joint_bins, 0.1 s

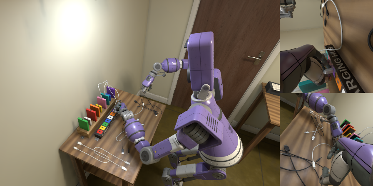R joints 91 74 -73 103 112 -55 -54, 463 -268 120, 1 3 -100, 34 94 3, 16, tips 17 25 106, 17 68 108, 7 44 74, -10 41 66. L joints 59 15 -44 87 34 -33 -73, 627 -34 55, 85 -3 -52, 3 100 -1, 12, tips 14 -33 124, 24 -60 126, 5 -61 126, -10 -43 57. Torso joints 399. Base. Camera 176 765 1049, 24 -71 -66, -92 -38 8

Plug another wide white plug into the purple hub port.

128 128 128 128 128 128 128 42 128 128 128 128 128 128 128 128 128 128 128 128 124 131 130 137 125 124 131 47 128 128 128 128 128 128 128 128 128 128 128 129 128 128 128 128
